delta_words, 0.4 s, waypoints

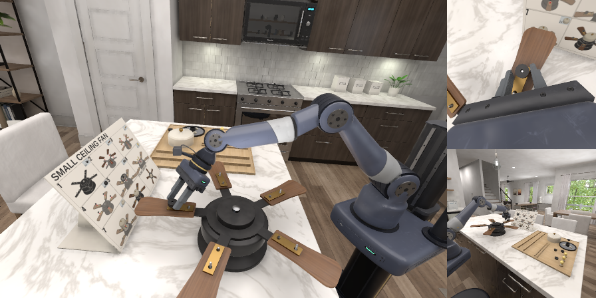R -115 470 520, -52 77 -36, -57 1 82, 38. Base. Camera 614, 3 47 88, 100 -7 0

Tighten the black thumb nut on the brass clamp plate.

R left 3 away 2 tipnear 1 ccw 23 close 20 B500500500
